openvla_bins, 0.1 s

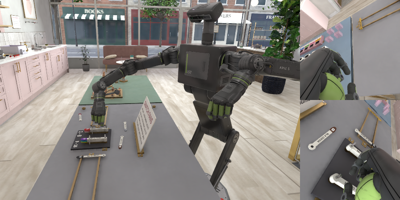R -267 143 1144, -3 95 32, 16 32 -93, 8, tips 17 30 107, 18 63 108, 6 43 74, -10 40 66, -21 39 59. L 242 73 718, -2 95 31, 88 -13 46, 8, tips 17 -30 107, 18 -64 108, 7 -43 74, -10 -40 66, -22 -39 60. Base. Camera 561, 2 -95 -32

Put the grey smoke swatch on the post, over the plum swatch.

131 121 129 128 120 125 21 128 128 128 128 128 128 128 128 128 128 128 128 128 128 128 128 128 128 128 128 128 22 128 128 128 128 128 128 128 128 128 128 128 128 128 128 128 128 128 128
